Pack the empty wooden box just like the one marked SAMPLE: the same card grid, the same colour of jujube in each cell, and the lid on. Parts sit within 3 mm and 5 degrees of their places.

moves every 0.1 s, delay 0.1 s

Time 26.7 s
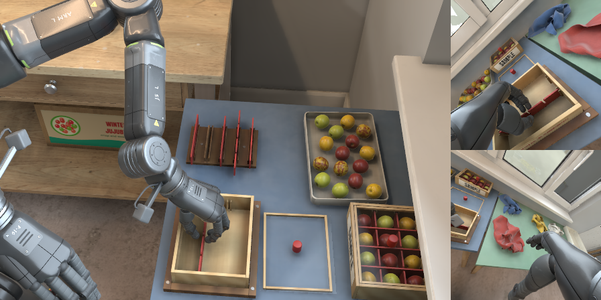C549 R445691356500600500590500456096t515488623i521606624m504606625r487607622l472604602e392653294 L493749412498600498401498513012t515467624i521441624m504439625r490460566l479461560e460665488

L500481500
L501476504
L502476511
L505480525500499500500
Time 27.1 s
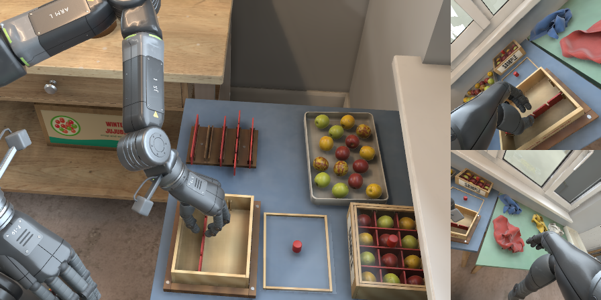C549 R445691356500600500590500456096t515488623i521606624m504606625r487607622l472604602e392653294 L493741414498600498401498513012t515467625i521442624m504439625r490460566l479461560e458661491

L508486538
L511491547500499500500e477509541
L512495550501499500500e475515542
L512498551501499499500e474515537
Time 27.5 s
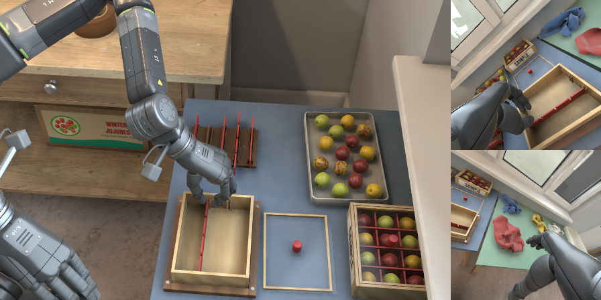C549 R445691356500600500590500456096t515488623i521606624m504606625r487607622l472604602e392653294 L498736430498600498401498512012t515467625i521442624m504439625r490460566l479461560e448664508

L512499550501498499500e473514534
L512498550e472518532
L511499549
L511501549501499499500
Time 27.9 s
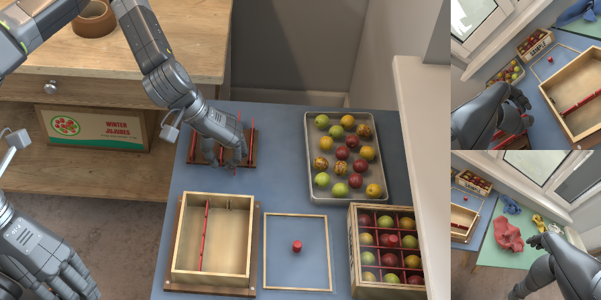C549 R445691356500600500590500456096t515488623i521606624m504606625r487607622l472604602e392653294 L503736452499600499401499510012t515467625i521442624m504439625r490460566l479461560e436671522

L512502548501498499500
L511506543
L508511536
L504515522
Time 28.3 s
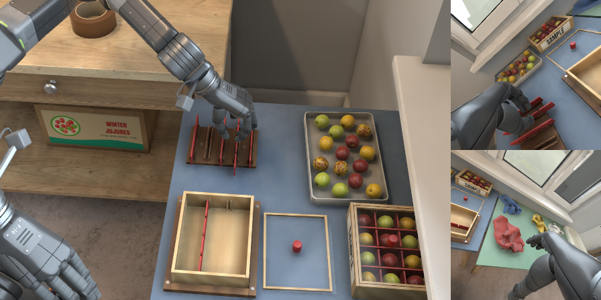C549 R445691356500600500590500456096t515488623i521606624m504606625r487607622l472604602e392653294 L509739472499600500400499508012t515467625i521442624m504439625r490460566l479461560e427679529

L501517509501499499500
L500517502
L499515500
L499508500500500500500
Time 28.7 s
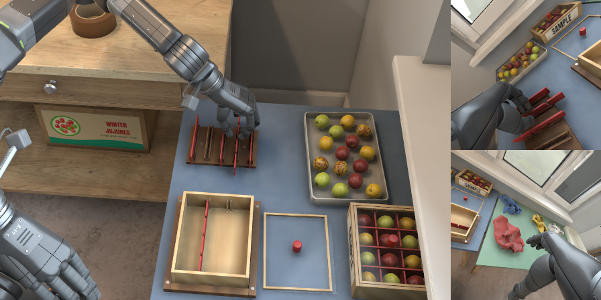C549 R445691356500600500590500456096t515488623i521606624m504606625r487607622l472604602e392653294 L510747476500600500400500508012t515467625i521442624m504439625r490460566l479461560e427680529

L499502499
hold
hold
hold
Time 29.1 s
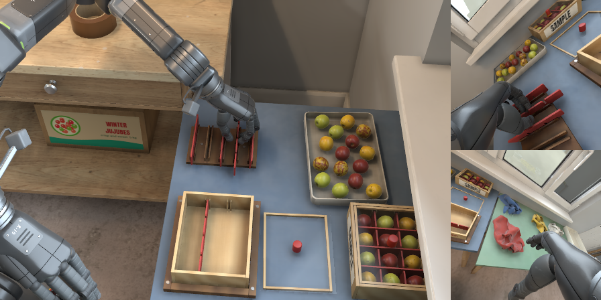C549 R445691356500600500590500456096t515488623i521606624m504606625r487607622l472604602e392653294 L510748476500600500400500508012t515467625i521442624m504439625r490460566l479461560e428679529

hold
hold
L499498499
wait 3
Lt500495499i500503499m500503499
hold
Lt500495499i500503499m500503499
Lt500495499i500502499m500503498
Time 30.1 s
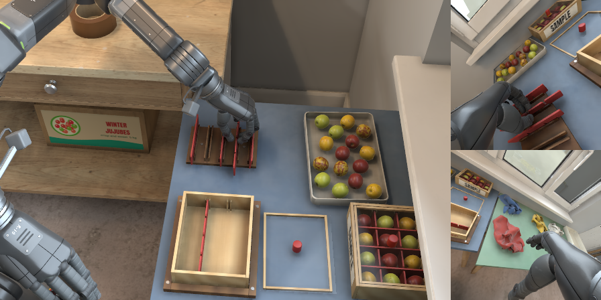C549 R445691356500600500590500456096t515488623i521606624m504606625r487607622l472604602e392653294 L510748476500600500400500508005t515463624i521444623m504441624r490460566l479461560e428679529

Lt501496499i500502499m500503498
Lt501495499m500503499
Lt501495499m501503499
hold
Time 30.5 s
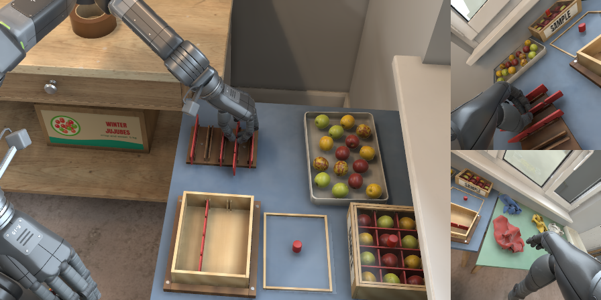C549 R445691356500600500590500456096t515488623i521606624m504606625r487607622l472604602e392653294 L510748476500600500400500508001t515460623i521445623m504444623r490460566l479461560e428679529

Lm501503499
Li500502500m500503498
hold
hold
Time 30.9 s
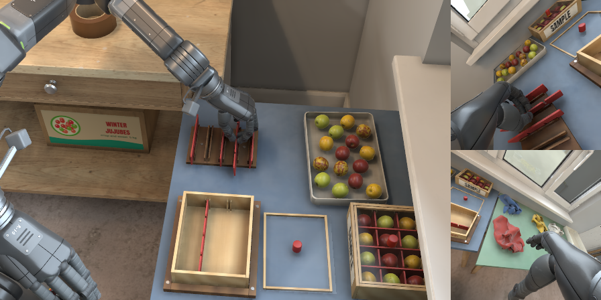C549 R445691356500600500590500456096t515488623i521606624m504606625r487607622l472604602e392653294 L510748476500600500400500508000t516460624i521445623m504445622r490460566l479461560e428679529

L498490500
L498482500
L499475499
L499471497
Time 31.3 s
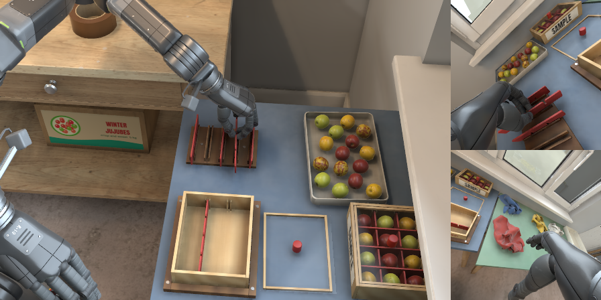C549 R445691356500600500590500456096t515488623i521606624m504606625r487607622l472604602e392653294 L509742476500600500400500508000t516460624i521445623m504446622r490460566l479461560e426680530

L498471487
L497475476
L497482462501501500500e521480485
L496489451e528478478
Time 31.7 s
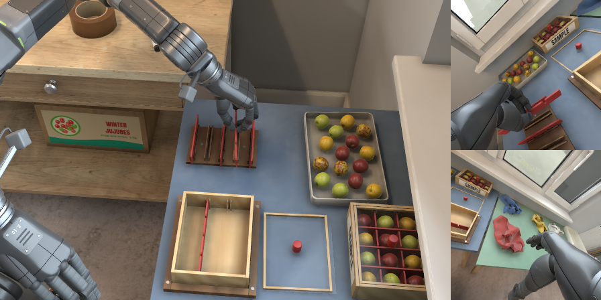C549 R445691356500600500590500456096t515488623i521606624m504606625r487607622l472604602e392653294 L509733469500600500400500508000t516460624i521445623m504446622r490460566l479461560e428676528

L495495447501501500500
L494496446501501500500
L494498447501501500500
L495498447501502500500
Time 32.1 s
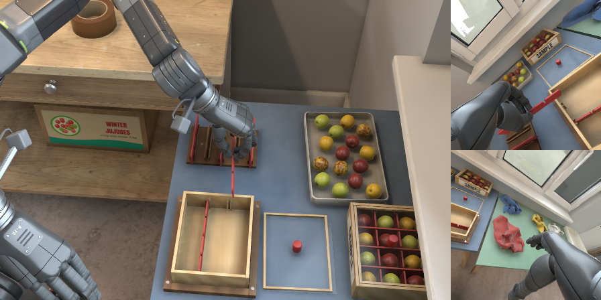C549 R445691356500600500590500456096t515488623i521606624m504606625r487607622l472604602e392653294 L507731444500600502400499510000t516460624i521445623m504446622r490460566l479461560e444664513

L495499447e528485459
L495498447e525488459
L495499450500501499500e522490458
L495499455e518492460
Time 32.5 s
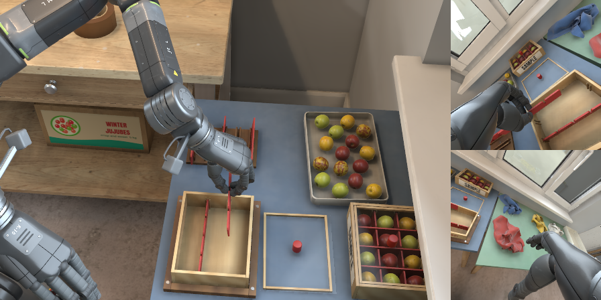C549 R445691356500600500590500456096t515488623i521606624m504606625r487607622l472604602e392653294 L505731422500600503401500512000t516460624i521445623m504446622r490460566l479461560e455658495

L496503466501501500500e514497467
L497505478
L498503490i500503499m500503499
hold
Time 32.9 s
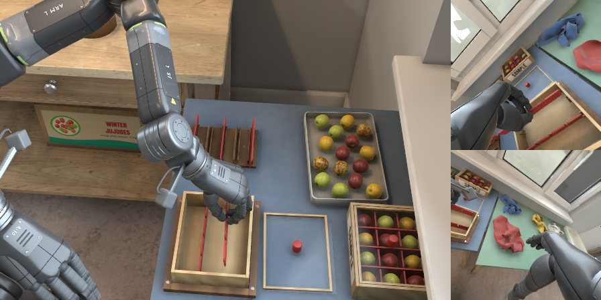C549 R445691356500600500590500456096t515488623i521606624m504606625r487607622l472604602e392653294 L504733411500600504401499512000t516460624i521445623m504446622r490460566l479461560e459657485

hold
Li499503499
hold
hold
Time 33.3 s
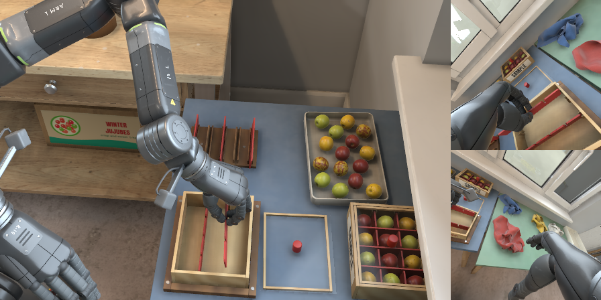C549 R445691356500600500590500456096t515488623i521606624m504606625r487607622l472604602e392653294 L504733412500600504401499512000t516460624i521445623m504446622r490460566l479461560e459657485

L500501500498501502500
L500503501496503504500
L500504501496503505500
L500504501496503505500
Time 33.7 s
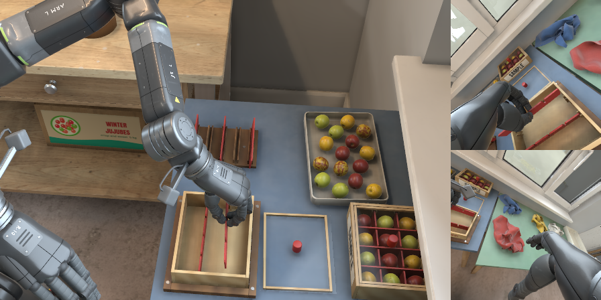C549 R445691356500600500590500456096t515488623i521606624m504606625r487607622l472604602e392653294 L504734412495600500401495515000t516460624i521445623m504447622r490460566l479461560e459658487

L500505500498502504500
L499506500
L498506498
L498507498499500499500
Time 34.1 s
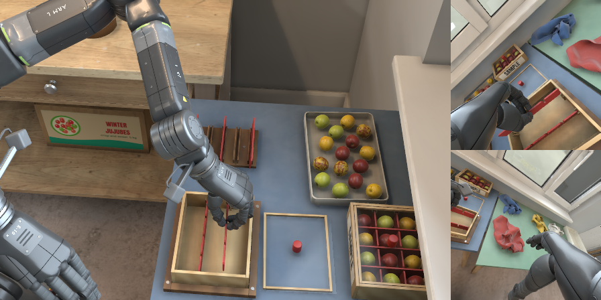C549 R445691356500600500590500456096t515488623i521606624m504606625r487607622l472604602e392653294 L504737411491600498402492517000t516460624i521445623m504447622r490460566l479461560e459660488

L499507499498500499500
L499508502497500500500
L499509502497500500500
L499509501497500500500
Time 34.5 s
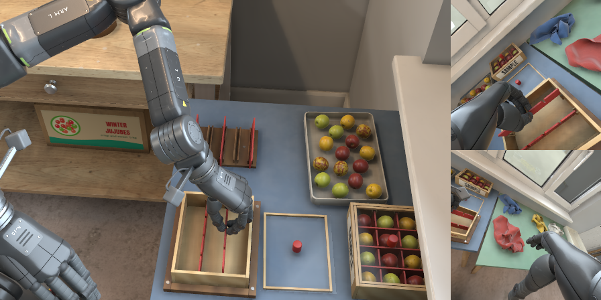C549 R445691356500600500590500456096t515488623i521606624m504606625r487607622l472604602e392653294 L504741412492600495402493518000t516460624i521445623m504447622r490460566l479461560e459663489

L499505500
hold
hold
L499505500499500500500
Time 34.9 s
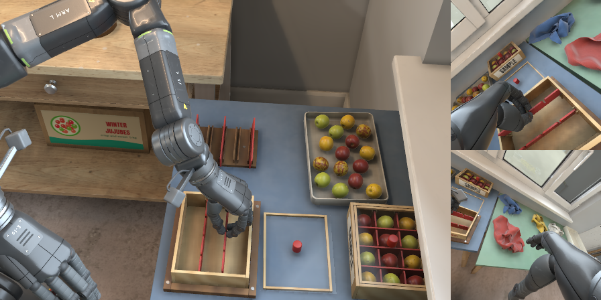C549 R445691356500600500590500456096t515488623i521606624m504606625r487607622l472604602e392653294 L504743411491599493402493518000t516460624i521445623m504447622r490460566l479461560e459664489

L499511501
L500513501499500500500
L500511500
L499506500
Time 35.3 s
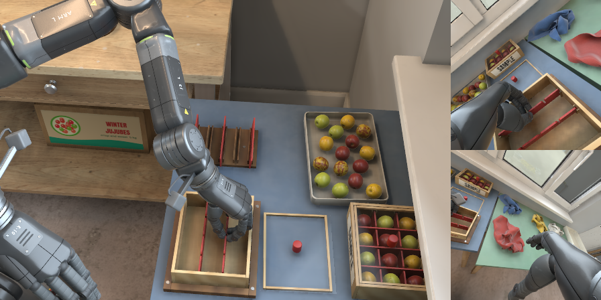C549 R445691356500600500590500456096t515488623i521606624m504606625r487607622l472604602e392653294 L504748412491599492402493518000t516460624i521445623m504447622r490460566l479461560e460666489

hold
hold
Lt500501499i500498500m500498500
Lt501501500
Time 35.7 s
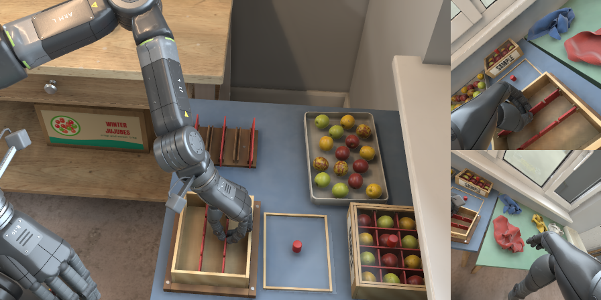C549 R445691356500600500590500456096t515488623i521606624m504606625r487607622l472604602e392653294 L504749412491599492402493518000t516461624i521445623m504446622r490460566l479461560e460666489

Lt501501500
Lt501502500i499498500m500498500
Lt500502500i500498500
Lt499503500
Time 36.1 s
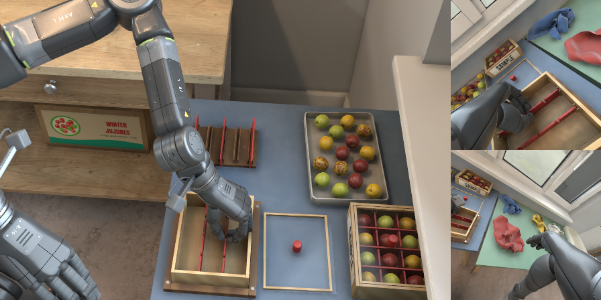C549 R445691356500600500590500456096t515488623i521606624m504606625r487607622l472604602e392653294 L504749412491599492402493518005t516463624i520442623m504444621r490460566l479461560e460666489

Li500499500m500498501
Lt499502500i500498500m500497501
hold
Lm500497501
Li500499500
Li500499500m500497501
L499498499i500499500
L499490499i500499500
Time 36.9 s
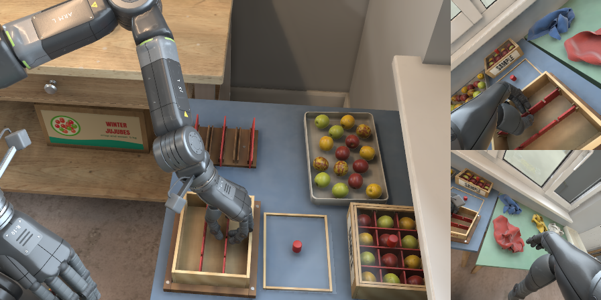C549 R445691356500600500590500456096t515488623i521606624m504606625r487607622l472604602e392653294 L504749412492599492402493518010t515465624i521439623m504442622r490460566l479461560e460666489

L499481500m500497501
L498475505i500501500m500497501
L496475512501499500500t499501501m500500501
L491480526501498499500
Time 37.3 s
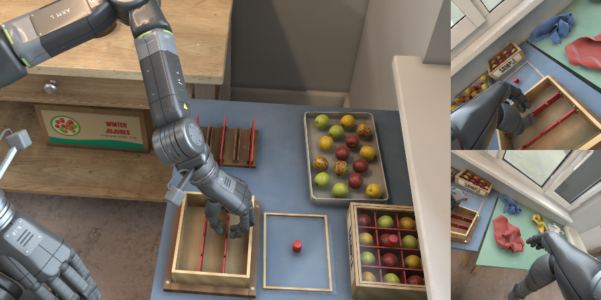C549 R445691356500600500590500456096t515488623i521606624m504606625r487607622l472604602e392653294 L504741413492599492402493518012t515465624i521439623m504439624r490460566l479461560e458662492

L488486540502498498500t499501500i500502500
L486492548502498498500t500501500
L485496551502498499500m500500501
L485498551502498499500i500502500
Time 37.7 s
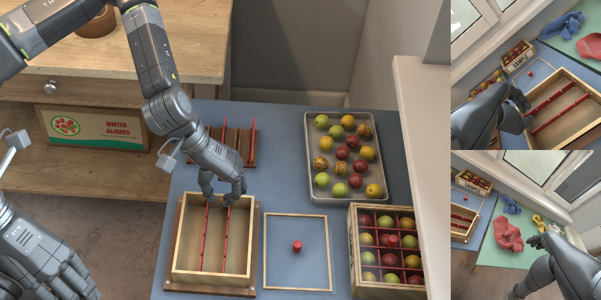C549 R445691356500600500590500456096t515488623i521606624m504606625r487607622l472604602e392653294 L499736431495600494401495514012t515467624i521441623m504440624r490460566l479461560e446664510

L485499551502498498500
L485499550502498498500
L484499550502498499500
L484500550503498499500
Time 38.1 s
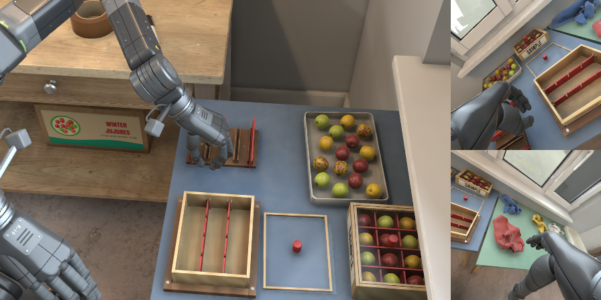C549 R445691356500600500590500456096t515488623i521606624m504606625r487607622l472604602e392653294 L493736453497600496401498511011t515467624i521442623m504440625r490460566l479461560e428676528

L485503548503498499500
L487507545502498499500e456545517
L489510538502498499500
L492514524
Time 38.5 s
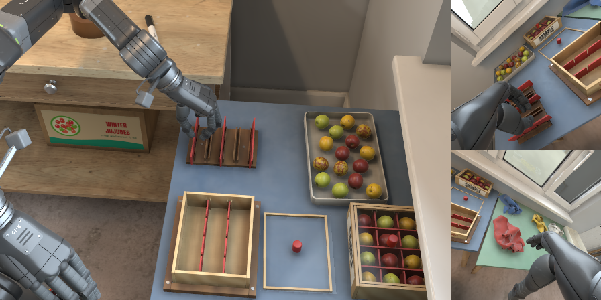C549 R445691356500600500590500456096t515488623i521606624m504606625r487607622l472604602e392653294 L488739473499600498400499508011t515467624i521443623m504440625r490460566l479461560e410695536

L496516510501499499500
L499518503
L499516500
L499509499
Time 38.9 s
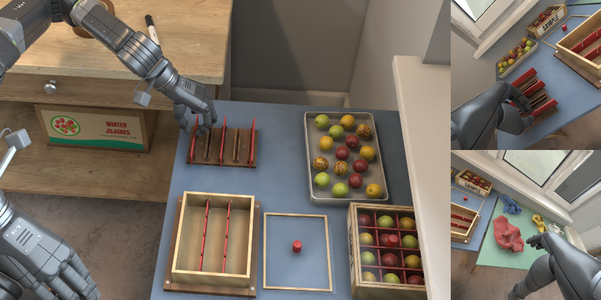C549 R445691356500600500590500456096t515488623i521606624m504606625r487607622l472604602e392653294 L487746478500600500400500507011t515467624i521443623m504440625r490460566l479461560e406698537

L499502499
hold
hold
Lt500496500i500502500m500503499
hold
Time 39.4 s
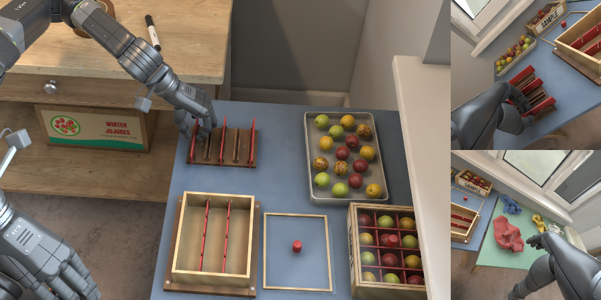C549 R445691356500600500590500456096t515488623i521606624m504606625r487607622l472604602e392653294 L486748478500600500400500507010t515466624i521443623m504440625r490460566l479461560e406698537

Lt500495499i500503499m500503498
Lt501494499i500503499m500503499
Lt501494498i500503499m500503498
Lt501494498m500503498
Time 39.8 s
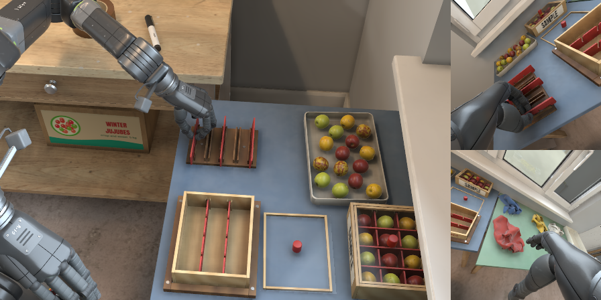C549 R445691356500600500590500456096t515488623i521606624m504606625r487607622l472604602e392653294 L486748478500600500400500507002t515461624i521445623m504444623r490460566l479461560e406698537

Lt501493498i500503499m500503498
hold
Lm500503498
hold
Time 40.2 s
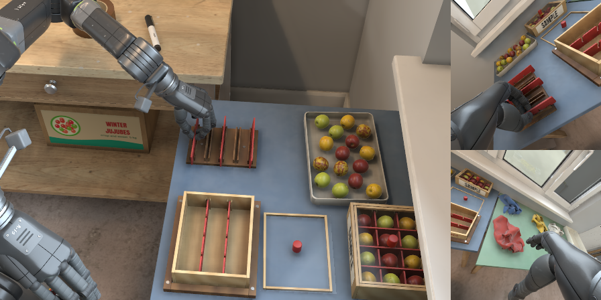C549 R445691356500600500590500456096t515488623i521606624m504606625r487607622l472604602e392653294 L486748478500600500400500507000t515460624i521445623m504445622r490460566l479461560e406698537

hold
L499491500
L499482500
L499475499
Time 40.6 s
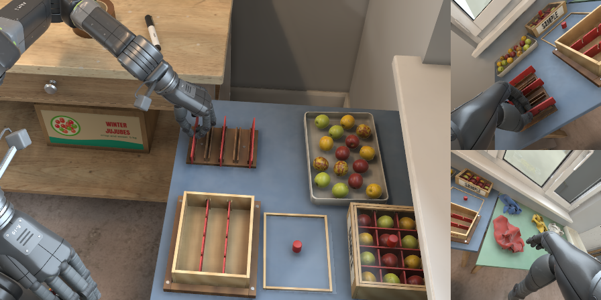C549 R445691356500600500590500456096t515488623i521606624m504606625r487607622l472604602e392653294 L486744478500600500400500507000t515460624i521445623m504445621r490460566l479461560e406698537

L499473499500501500500
L500476496501506500500
L501482492501511500500
L503486486500515500500
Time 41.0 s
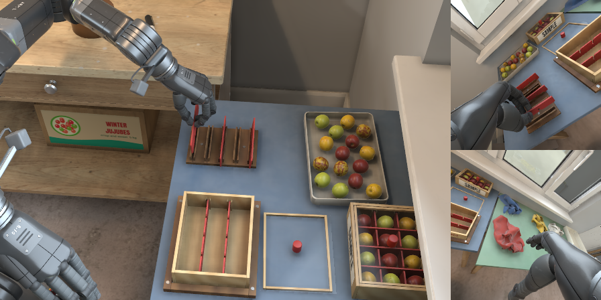C549 R445691356500600500590500456096t515488623i521606624m504606625r487607622l472604602e392653294 L487735477500600500401500515000t515460624i521445623m504446621r490460566l479461560e408697537

L504489482500517500500
L504492479500518500500
L505493478500518500500
L505495477500518499500
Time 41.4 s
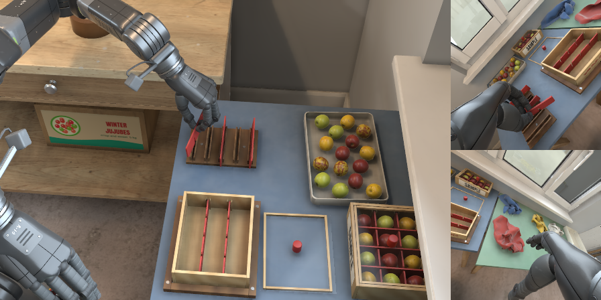C549 R445691356500600500590500456096t515488623i521606624m504606625r487607622l472604602e392653294 L489732468500600501409500541000t515460624i521445623m504446621r490460566l479461560e414692535

L504497477500518499500
L504497477500518500500
L505498478500518500500
L505498478500518499500
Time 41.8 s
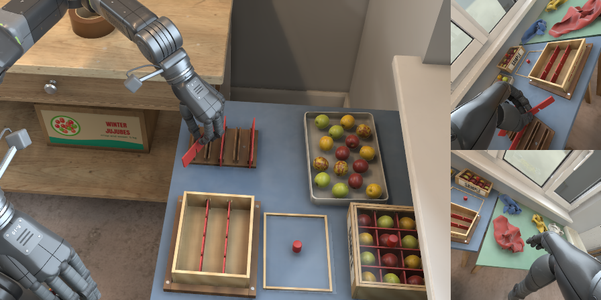C549 R445691356500600500590500456096t515488623i521606624m504606625r487607622l472604602e392653294 L491731459500600501423500564000t515460624i521445623m504446621r490460566l479461560e421683533

L504499477500518499500
L504498477500518499500
L504498478500518499500
L504499478500518500500
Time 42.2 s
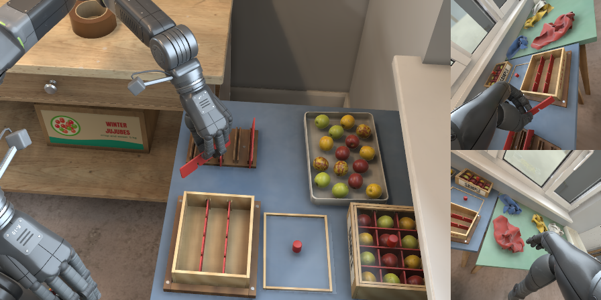C549 R445691356500600500590500456096t515488623i521606624m504606625r487607622l472604602e392653294 L494731449502600501443500582000t515460624i521445623m504446621r490460566l479461560e430675527

L504499477500518500500
L504498477500518499500
L505498478500518499500
L504499478500518499500
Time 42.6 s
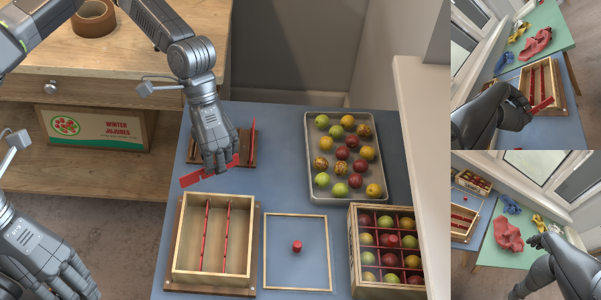C549 R445691356500600500590500456096t515488623i521606624m504606625r487607622l472604602e392653294 L496731439502600501467500594000t515460624i521445623m504446621r490460566l479461560e439668519

L504499477500518499500
L505499477500518499500
L505499478500518500500
L504499479500518500500
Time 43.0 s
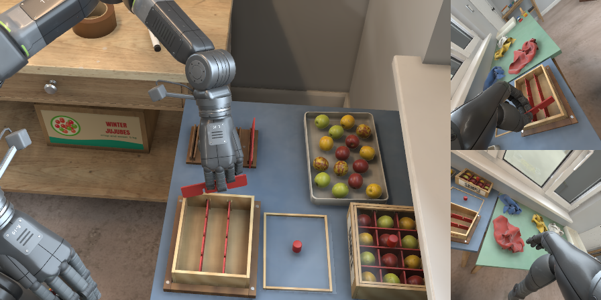C549 R445691356500600500590500456096t515488623i521606624m504606625r487607622l472604602e392653294 L499731430503600501493500600000t515460624i521445623m504446621r490460566l479461560e448667510

L503499480499516499500
L502502485499512499500
L500505491500507500500e509499487
L500503496500503500500
